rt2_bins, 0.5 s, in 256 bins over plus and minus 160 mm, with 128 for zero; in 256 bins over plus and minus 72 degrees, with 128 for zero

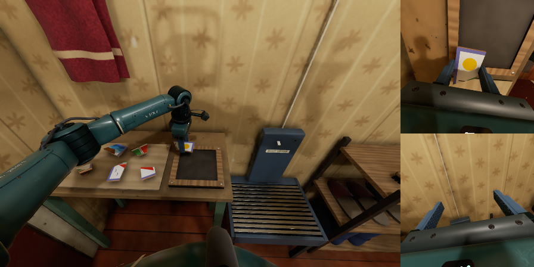R 360 -427 1265, 99 -13 -7, -12 -99 9, 110. L 558 119 852, -1 -1 -100, -100 6 1, 52. Base. Head 6 40. Camera 114 8 1290, 76 8 -64, 10 -100 0

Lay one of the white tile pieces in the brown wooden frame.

0 128 128 128 128 128 128 0 131 61 113 128 128 135 153 128 128 128 128 128
